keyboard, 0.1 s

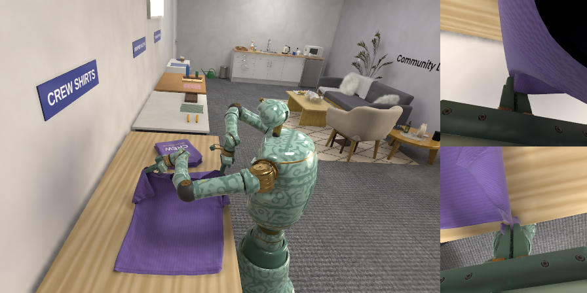R 80 769 1157, -16 99 -1, -7 0 100, 3. L -317 769 1125, -87 50 0, -1 -2 -100, 3. Base. Camera 1781, 4 46 88, 100 -9 0

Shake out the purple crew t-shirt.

R> x3 L> x2
